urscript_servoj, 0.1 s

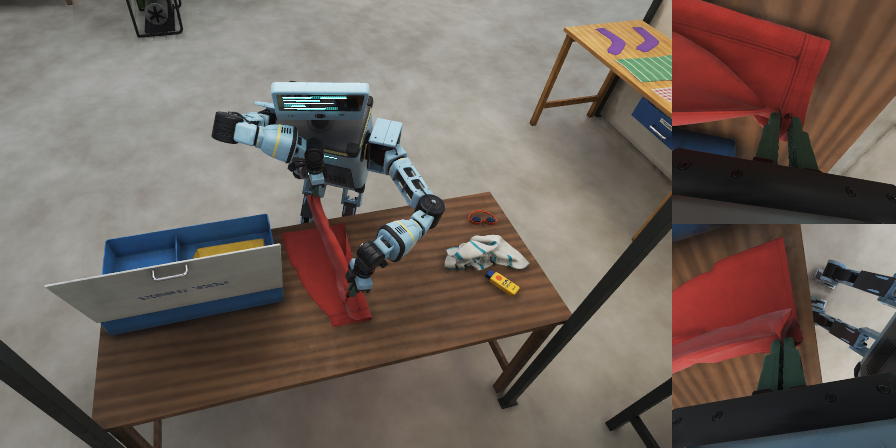R joints 151 7 -95 121 -62 72 -13, 281 34 248, 1 2 -100, -85 -52 -2, 2. L joints 110 46 -79 81 -89 83 -25, 609 278 147, 11 -22 -97, 86 51 -2, 12. Torso joints 398. Base. Camera 1459 440 1488, -64 -17 -75, -29 96 3
servoj([2.6366, 0.1165, -1.6657, 2.1052, -1.0759, 1.2600, -0.2302]) # right
rq_move(250) # right
servoj([1.9244, 0.8029, -1.3729, 1.4125, -1.5532, 1.4502, -0.4357]) # left
rq_move(228) # left
set_torso([0.398])
set_base([0.000, 0.000, 0.0000])

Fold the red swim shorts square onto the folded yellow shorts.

servoj([2.6105, 0.1637, -1.7048, 2.1482, -1.1172, 1.2465, -0.2401]) # right
rq_move(252) # right
servoj([1.9373, 0.7629, -1.4016, 1.3793, -1.5891, 1.4865, -0.4257]) # left
rq_move(240) # left
